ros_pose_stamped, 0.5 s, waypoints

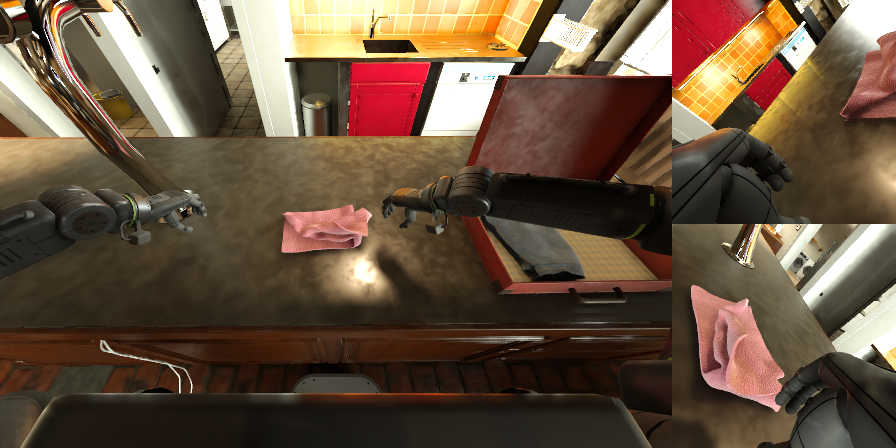R 489 -149 112, 7 7 -100, 70 71 10, 35, tips 13 16 104, 17 63 105, 3 63 105, -10 63 103, -23 65 92. L 468 342 133, 16 -7 -98, -90 41 -17, 32, tips 13 -17 105, 17 -62 105, 3 -62 105, -10 -62 102, -23 -64 92. Base. Head 0 52. Camera 128 1 556, 62 0 -79, 0 -100 0
right_pose: {position: {x: 0.4887, y: -0.1493, z: 0.1119}, orientation: {x: 0.379, y: 0.924, z: 0.046, w: 0.018}}
right_gripper: {position: 0.0347}
right_thumb: {thumb_x: 0.0127, thumb_y: 0.0158, thumb_z: 0.1045}
right_index: {index_x: 0.0172, index_y: 0.0629, index_z: 0.1055}
right_middle: {middle_x: 0.0033, middle_y: 0.0632, middle_z: 0.1051}
right_ring: {ring_x: -0.0105, ring_y: 0.0634, ring_z: 0.1025}
right_little: {little_x: -0.0231, little_y: 0.0649, little_z: 0.0916}
left_pose: {position: {x: 0.4677, y: 0.3421, z: 0.1334}, orientation: {x: -0.540, y: 0.837, z: -0.072, w: 0.050}}
left_gripper: {position: 0.0324}
left_thumb: {thumb_x: 0.0127, thumb_y: -0.0168, thumb_z: 0.1046}
left_index: {index_x: 0.0175, index_y: -0.0617, index_z: 0.1052}
left_middle: {middle_x: 0.0034, middle_y: -0.0619, middle_z: 0.1050}
left_ring: {ring_x: -0.0102, ring_y: -0.0617, ring_z: 0.1022}
left_little: {little_x: -0.0231, little_y: -0.0639, little_z: 0.0917}
base: {forward: 0.0000, left: 0.0000, turn_left: 0.000}
head: {pan: 0.001, tilt: 0.906}

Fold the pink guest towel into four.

right_pose: {position: {x: 0.4687, y: -0.1035, z: 0.0660}, orientation: {x: 0.370, y: 0.899, z: 0.218, w: 0.089}}
right_thumb: {thumb_x: 0.0127, thumb_y: 0.0155, thumb_z: 0.1042}
right_index: {index_x: 0.0173, index_y: 0.0636, index_z: 0.1051}
right_middle: {middle_x: 0.0033, middle_y: 0.0638, middle_z: 0.1050}
right_ring: {ring_x: -0.0104, ring_y: 0.0636, ring_z: 0.1025}
right_little: {little_x: -0.0230, little_y: 0.0650, little_z: 0.0916}
left_pose: {position: {x: 0.4677, y: 0.3423, z: 0.1334}, orientation: {x: -0.540, y: 0.837, z: -0.072, w: 0.050}}
left_gripper: {position: 0.0323}
left_thumb: {thumb_x: 0.0127, thumb_y: -0.0159, thumb_z: 0.1048}
left_index: {index_x: 0.0176, index_y: -0.0619, index_z: 0.1052}
left_middle: {middle_x: 0.0034, middle_y: -0.0624, middle_z: 0.1052}
left_little: {little_x: -0.0236, little_y: -0.0637, little_z: 0.0922}
base: {forward: 0.0001, left: 0.0000, turn_left: 0.000}
